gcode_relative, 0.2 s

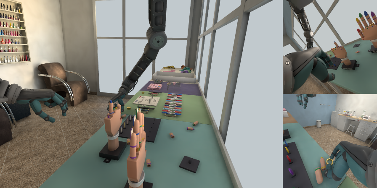R 297 -224 19, -41 16 -90, 36 93 0, 9, tips 18 30 106, 18 63 108, 6 45 63, -10 43 56. L 113 143 173, -9 -46 -89, 17 87 -47, 28, tips 15 -25 124, 24 -68 125, 6 -69 125, -10 -40 66. Camera -503 283 425, 72 -63 -28, -66 -75 2

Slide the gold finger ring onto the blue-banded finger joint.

T1 G91 G1 X-18.7 Y24.5 Z33.0 A0.2 B0.2 C12.1 S0.0
T1 M100 (thumb) 0.1 -1.6 0.8
T1 M100 (index) -0.1 1.9 0.6
T2 G91 G1 X0.0 Y-0.1 Z0.0 A0.0 B0.0 C0.0 S27.8
